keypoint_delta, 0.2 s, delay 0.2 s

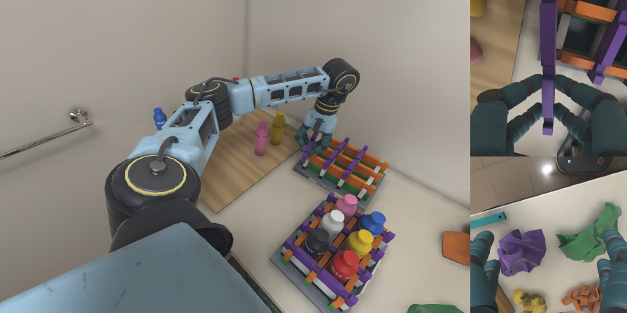R 421 291 -180, 0 100 0, -47 0 88, 112, tips 19 -66 131, 19 66 131, -19 66 131, -19 -66 131. L 226 438 480, -6 100 2, 86 6 -50, 5, tips 19 10 130, 19 -11 131, -19 -11 130, -19 11 130. Base. Head 62 45. Camera 1454, 0 71 71, 100 0 0

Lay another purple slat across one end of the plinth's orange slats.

R500500500500500500500500500 L533502536500500501512501502t500472482i500542465m500541467r500459466 B500500500
